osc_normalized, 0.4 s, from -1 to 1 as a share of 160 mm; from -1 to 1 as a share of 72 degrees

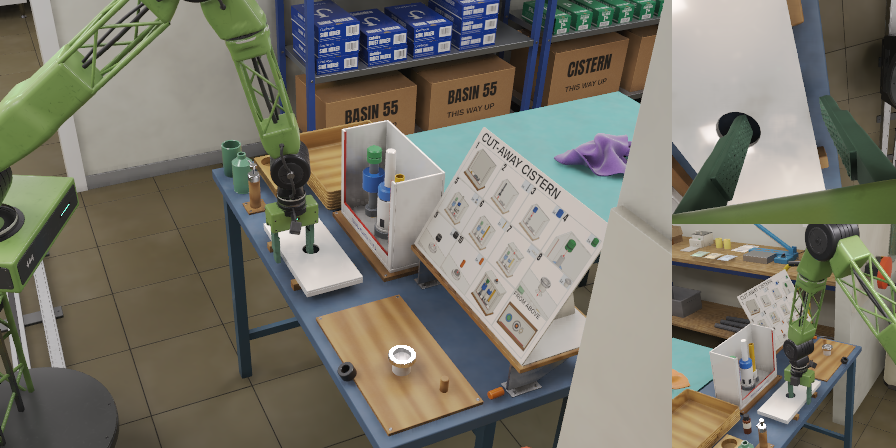R 729 105 812, 0 0 -100, -88 -47 0, 69. Base. Camera 961 -1389 1908, -7 83 -56, 100 9 0

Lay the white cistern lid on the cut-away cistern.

[0.000, 0.000, 0.002, 0.000, 0.000, 0.000, 0.48, 0.000, 0.000, 0.000]
